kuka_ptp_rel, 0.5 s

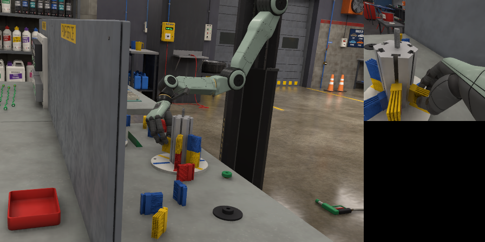R joints 65 22 70 38 -65 -24, 473 -484 86, 30 29 -91, 75 -66 4, 14, tips 20 39 148, 31 73 150, 8 72 150, -14 52 67. Torso joints 736. Base. Camera 1944 -576 510, -97 10 -23, 8 99 7

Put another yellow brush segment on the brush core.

PTP_REL {A1 -0.04, A2 0.49, A3 -4.34, A4 1.18, A5 3.04, A6 -2.64}
GRIP(0.0)
